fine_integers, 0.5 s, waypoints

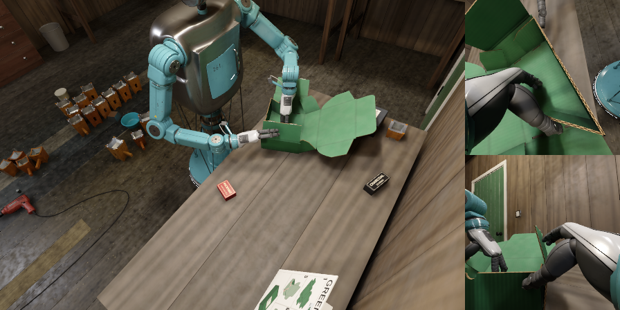R 443 -107 904, 34 85 -41, 79 -2 61, 94, tips 15 -8 124, 21 100 125, 4 102 126. L 411 79 838, -22 27 -94, -52 78 35, 96, tips 16 7 123, 21 -106 124, 4 -106 125. Base. Camera 876 -799 1804, -43 45 -79, 79 60 -9
44304,-10700,90430,-13946,-20076,-15495,9363,1532,-766,12363,2051,9997,12508,417,10198,12560,41074,7857,83802,8749,-28314,-4927,9600,1579,722,12307,2088,-10575,12416,394,-10619,12539,0,0,0

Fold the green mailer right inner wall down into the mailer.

44525,-8699,90310,-11291,-23253,-12242,9109,1543,-446,12452,2071,9976,12513,417,10219,12558,40980,8050,82726,8525,-27996,-5513,9600,1648,720,12313,2154,-10563,12376,319,-12797,11953,4,34,0
